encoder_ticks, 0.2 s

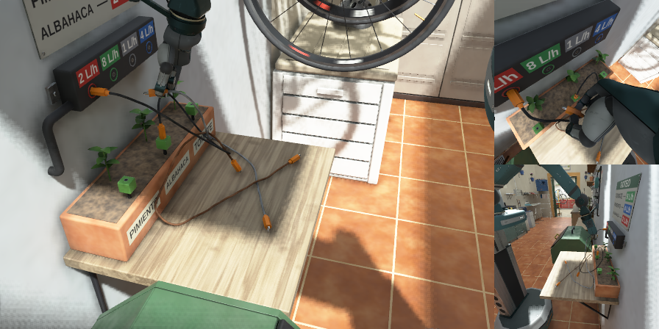R joints -7 48 90 25 79, 671 112 243, 5 60 -80, 42 -74 -53, 1, tips 18 34 107, 19 55 108, 7 45 63. Torso joints 815. Base. Camera 218 724 619, 34 -74 -58, -91 -41 -2
1968,2589,3071,2337,2945,1,18,34,107,19,55,108,7,45,63,815,0,0,2048

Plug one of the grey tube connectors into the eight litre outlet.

1969,2595,3045,2381,3047,1,19,47,100,21,43,101,7,45,63,816,0,0,2048
